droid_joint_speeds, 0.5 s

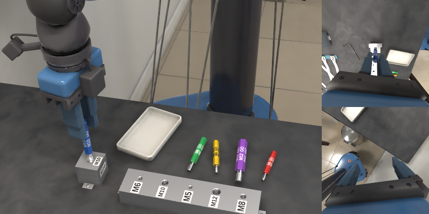R joints -33 25 95 7 -106 140, 518 93 1046, 14 22 -96, 96 -27 8, 94. L joints 15 50 37 0 -87 96, 677 378 970, 0 0 -100, -93 -36 0, 22. Torso joints 785. Camera 938 900 1470, -48 -60 -64, -75 66 -5

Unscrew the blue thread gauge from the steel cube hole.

[0.00, 0.00, 0.00, 0.00, 0.00, 0.00, 0.00, 0.00, -0.01, 0.01, 0.00, 0.00, -1.98, 0.77, 0.000]
